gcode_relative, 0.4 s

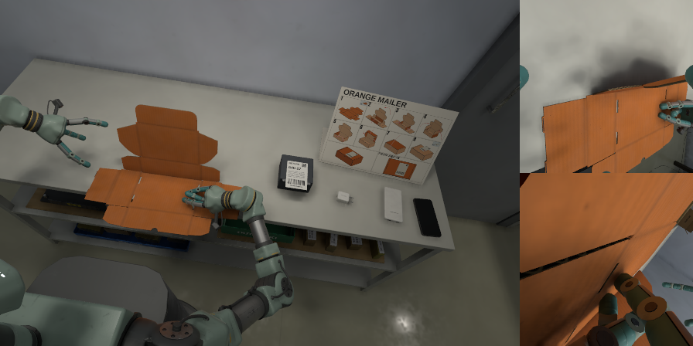R 515 -90 806, 12 87 -47, 4 47 88, 28, tips 0 34 130, 11 11 155, -14 10 155. L 599 254 938, 27 -61 -74, 50 -57 65, 142, tips 0 81 147, 69 -40 147, -70 -40 147. Base. Camera 46 -313 1754, 55 0 -84, 13 -99 9

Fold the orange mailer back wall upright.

T1 G91 G1 X0.3 Y5.0 Z29.3 A-1.1 B0.0 C-0.3 S32.2
T1 M100 (index) 4.8 4.4 1.8
T2 G91 G1 X-37.8 Y-43.5 Z-12.5 A-0.9 B8.6 C10.3 S135.0
T2 M100 (thumb) 0.0 -6.3 1.5
T2 M100 (index) -5.2 3.7 1.2
T2 M100 (middle) 6.2 2.9 1.5
